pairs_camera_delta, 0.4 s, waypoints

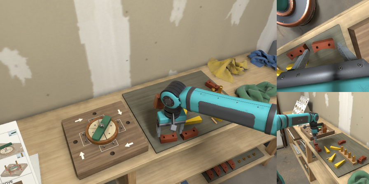R 136 177 970, 1 75 67, -98 12 -12, 86. Camera 1710, -1 -75 -67

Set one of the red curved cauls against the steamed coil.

position x=+0 y=+24 z=+22 rotation rx=-0.1 ry=-0.3 rz=-0.3
